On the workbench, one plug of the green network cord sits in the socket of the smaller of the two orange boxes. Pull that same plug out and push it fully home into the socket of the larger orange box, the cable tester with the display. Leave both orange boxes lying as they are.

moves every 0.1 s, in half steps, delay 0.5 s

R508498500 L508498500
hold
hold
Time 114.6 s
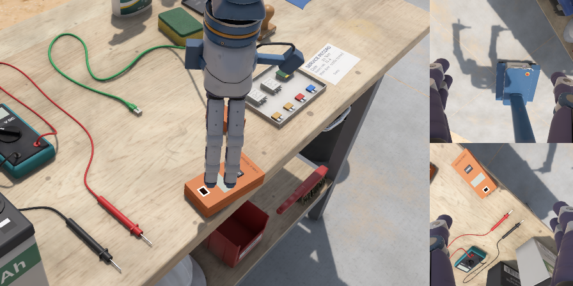C547 R512612360500600500508500400126t500425646i512574647m488574647e596536367 L521612248500600500492500600126t500575645i512426647m488426647e605536255

hold
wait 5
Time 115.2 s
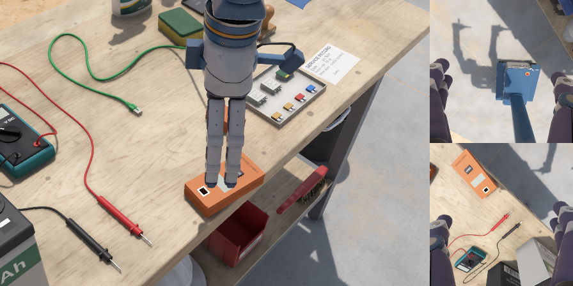C547 R511611360500600500508500400126t500425646i512574647m488574647e596536367 L520611248500600500492500600126t500575645i512426647m488426647e605536255

R507500503t500501500i500499500m500499500
R508504510t500512500i500488500m500488500
R508510519
R507506515t500510499i500490499m500490499
R508502507t500507499i500490499m500490499
Rt500506500i500489500m500489500
Rt500506500i500488500m500488500
Rt500506500i500488498m500488498
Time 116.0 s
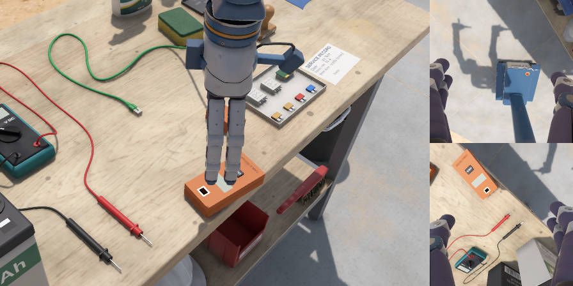C547 R512612361500600500508500400117t500432646i512566647m488566647e596536368 L521611248500600500492500600126t500575645i512426647m488426647e605536255

Rt500507500i500488494m500488494
Rt500508500i500487488m500487488
R509496502t500509499i500487486m500487486
Rt500509495i500489490m500489490
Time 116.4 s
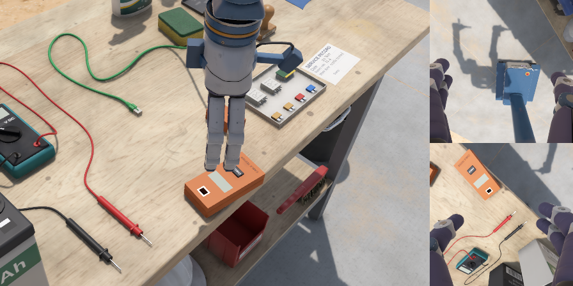C547 R512613363500600500508500400094t500442646i512553647m488553647e596536369 L520611248500600500492500600126t500575645i512426647m488426647e605536255

Rt500509491i500490495m500490495
Rt500510489i500491499m500491499
R506500501t500512489i500495500m500495500
Rt500510492i500497500m500497500
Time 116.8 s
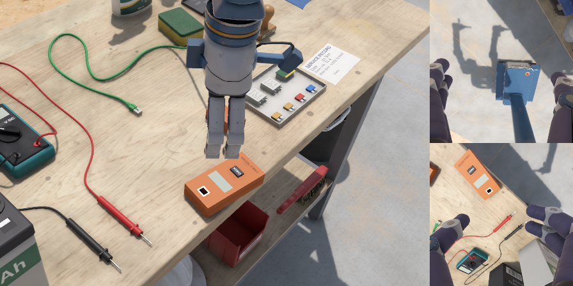C547 R512613363500600500508500400068t500450646i512536638m488536638e596536369 L521611248500600500492500600126t500575645i512426647m488426647e605536255

R505500497498500502500t500508496
R504500489495500503500t500506499i500499500m500499500
R502500479489502504500t500505500
R500502469483502506500t500505500
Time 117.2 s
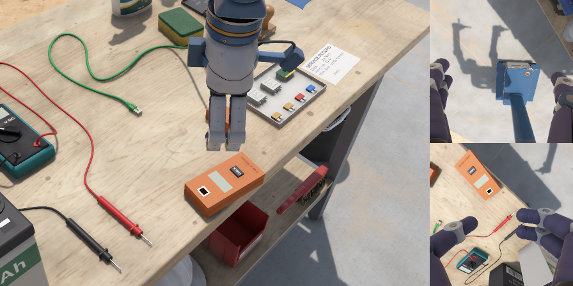C547 R512612363500600500508500400043t500464635i512524631m488524631e596535369 L521611248500600500492500600126t500575645i512426647m488426647e605536255

R498502460477502509500t500506498i500497499m500497499
R495500450474504512500t500501499i500498499m500498499
R492494444468508513500t500499500i500501500m500501500
R487490437464512514500i500501500m500501500
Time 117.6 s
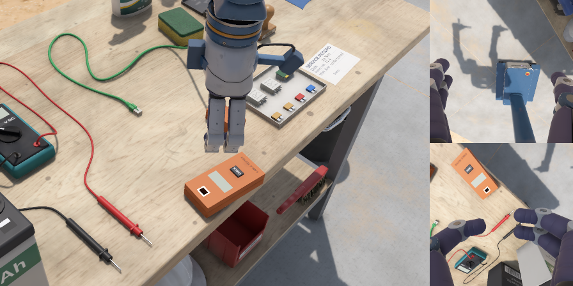C547 R511613360498600496507496400030t500475630i512522631m488522631e597535369 L521611248500600500492500600126t500575645i512426647m488426647e605536255

R482484436461516517500i500501501m500501501
R478480435457520519500
R473474442457526519500
R467466450455532520500
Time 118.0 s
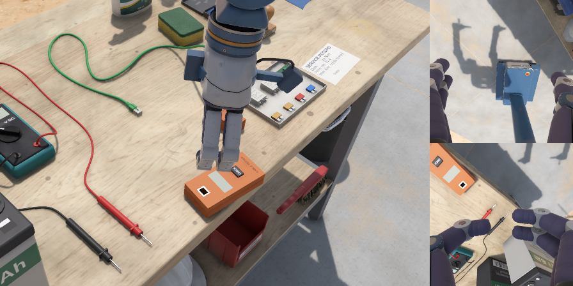C547 R509613351492598481506481402025t500478628i512520630m488520630e597534369 L520611248500600500492500600126t500575645i512426647m488426647e605536255

R463462463455540520500
R463464481459546517500
R464466502460552515500
R468474523463560510500
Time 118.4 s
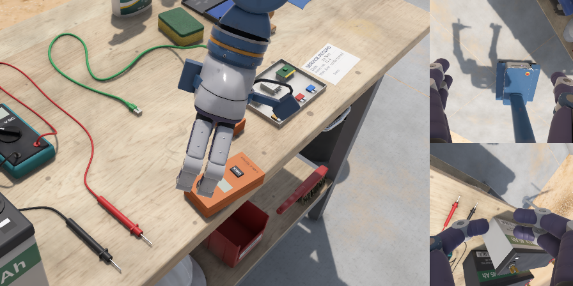C547 R503610337476587456498455411028t500477629i512522631m488522631e599532369 L520611248500600500492500600126t500575645i512426647m488426647e605536255

R477486544468566503500
R487502562471570498500
R501520580474574491500
R523538597475580481500
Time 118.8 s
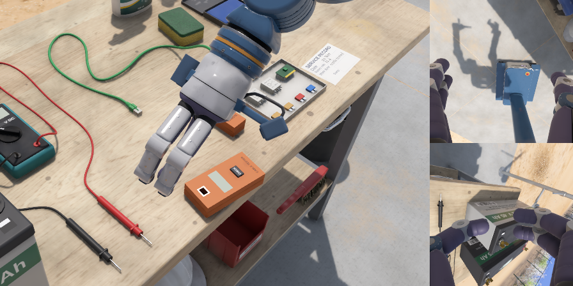C547 R494602331450567444481429432028t500477629i512522631m488522631e602529369 L521611248500600500492500600126t500575645i512426647m488426647e605536255

R543554616471590471500
R562564630464604465500
R576564643449624462500
R581556642435638465500
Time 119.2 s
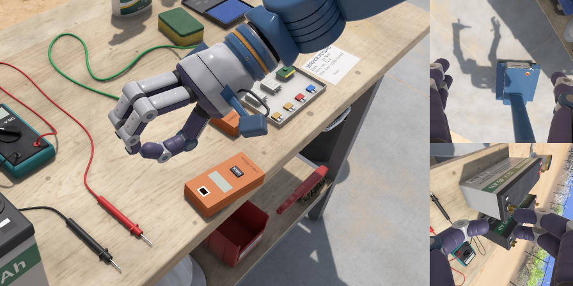C547 R487601344424555465453417471028t500477629i512522631m488522631e606525370 L521611248500600500492500600126t500575645i512426647m488426647e605536255

R575546623431636472500
R560530602437626481500
R550518581448612488500
R546512570455606491500
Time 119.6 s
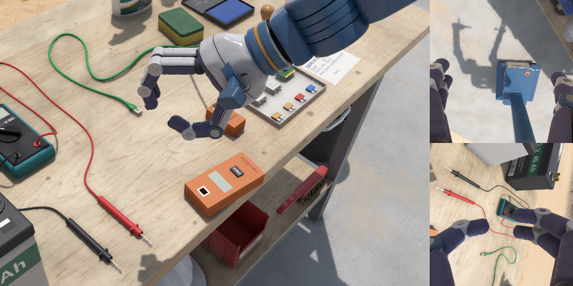C547 R496612372429570504436433538028t500477629i512522631m488522631e609523376 L521611248500600500492500600126t500575645i512426647m488426647e605536255

R540508563461598492500
R538506555468590493500
R537506549472582494500
R537504541476574493500
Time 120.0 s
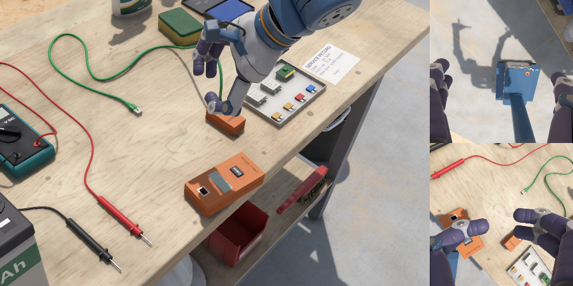C547 R510620394455587520495475597028t500477629i512522631m488522631e610524388 L520611248500600500492500600126t500575645i512426647m488426647e605536255

R536502535480566492500
R533502530484558493500
R530502524486550493500
R525500519489542494500
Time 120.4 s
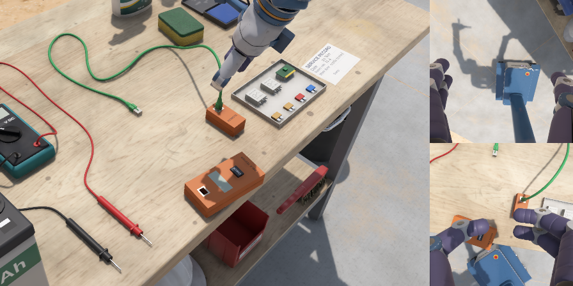C547 R517622404472594520551497586028t500477629i512522631m488521631e609527395 L521611248500600500492500600126t500575645i512426647m488426647e605536255

R522500516493532495500
R517498513495522497500
R512498508497512497500
R509498504500506498500
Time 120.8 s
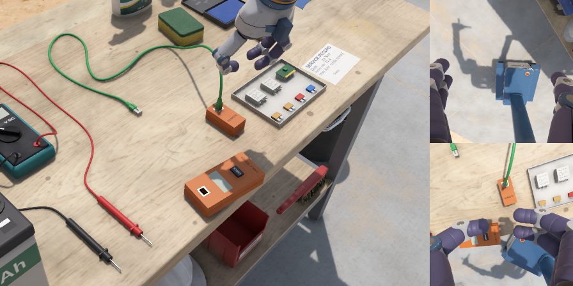C547 R524624411487598514586504550028t500477629i512522631m488521631e610530403 L521611248500600500492500600126t500575645i512426647m488426647e605536255

hold
hold
R507514503
R507532505
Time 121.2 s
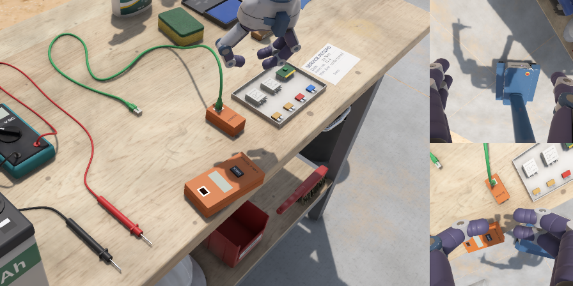C547 R526624412491599512594504535028t500477629i512522631m488521631e610531405 L521611248500600500492500600126t500575645i512426647m488426647e605536255

R506550507
R502562510
R497566513
R491564516
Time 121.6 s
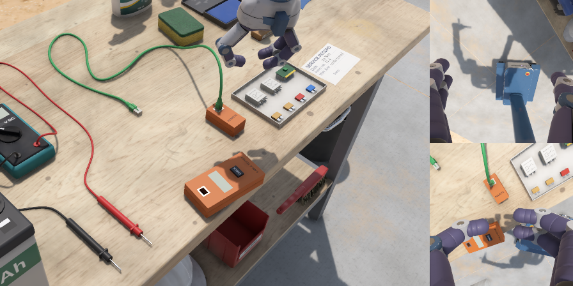C547 R526624412492599512594504534028t500477629i512522631m488521631e610531405 L521611248500600500492500600126t500575645i512426647m488426647e605536255

R488552521
R487538523
R487526523
R486516521
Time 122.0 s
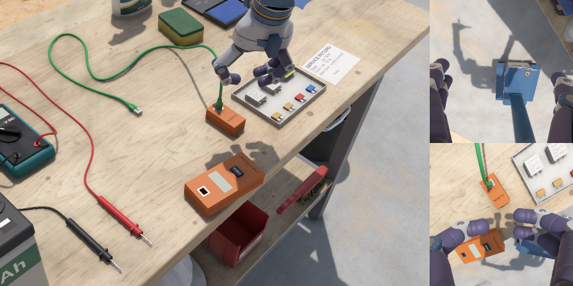C547 R525638414492599512594503534028t500477629i512521631m488521631e604537406 L521611248500600500492500600126t500575645i512426647m488426647e605536255

R491508516
R496502511
R502498508
hold
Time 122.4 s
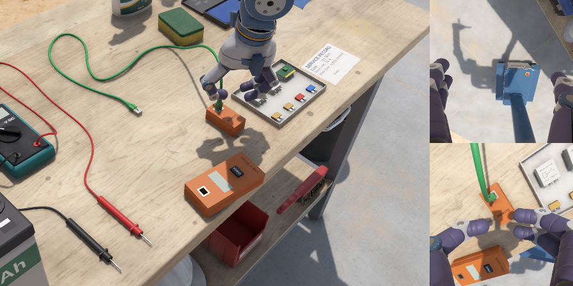C547 R521647417492599511594503534028t500477629i512521631m488521631e600543406 L520611248500600500492500600126t500575645i512426647m488426647e605536255

hold
hold
R504504501
R502512500
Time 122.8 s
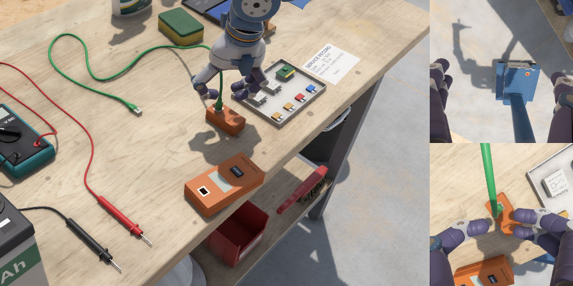C547 R518649420492599511594504534028t500477629i512521631m488521631e596547405 L520611248500600500492500600126t500575645i512426647m488426647e605536255

R502520502
R503524503t500501501
R505526503t500505498i500496498m500496498
R507522503t500503500i500497500m500497500
R509514502t500506498i500495498m500495498
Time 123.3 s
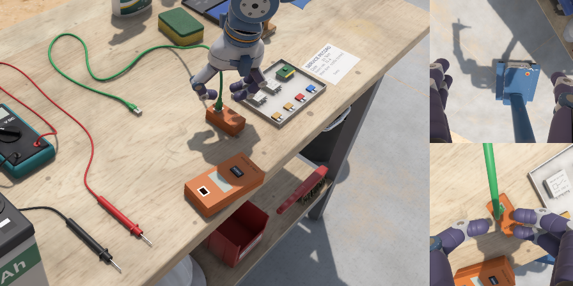C547 R517650419492599512594503534028t500477629i512521631m488521631e595548405 L521611248500600500492500600126t500575645i512426647m488426647e605536255

R509506502t500498501i500500501m500500501
Rt500504498i500496498m500496498
R509500504t500499501i500501501m500501501
Rt500503501i500496501m500496501
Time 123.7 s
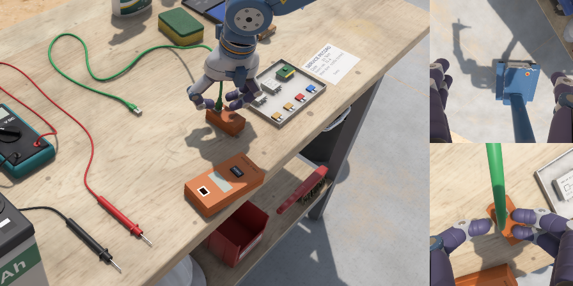C547 R517656419492599511594503534022t500480628i512519630m488519630e593552404 L520611248500600500492500600126t500575645i512426647m488426647e605536255

Rt500503501
Rt500504500i500495500m500495500
Rt500504500i500495500m500495500
Ri500495500m500495500
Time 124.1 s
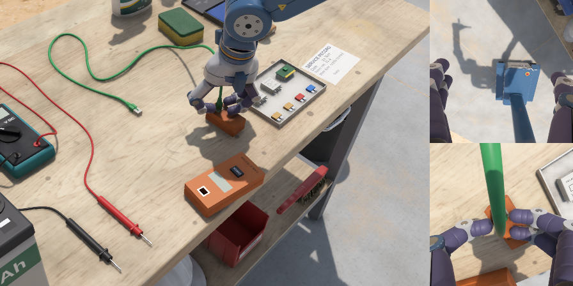C547 R517658419492599512594504534017t500483628i512517629m488517629e592552404 L521611248500600500492500600126t500575645i512426647m488426647e605536255

Rt500503500i500498500m500495500
Rt500498500i500500499m500495500
Rm500495500
Rt500504497i500495497m500498498
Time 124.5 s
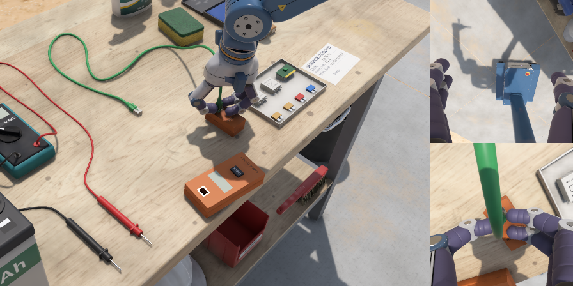C547 R517658419492599511594504534010t500486629i512513631m488512631e592553404 L521611248500600500492500600126t500575645i512426647m488426647e605536255

Rt500514492i500488494m500492494
Rt500520486i500483490m500487490
Rt500521485i500480488m500487491
Rt500521484i500477486m500491495
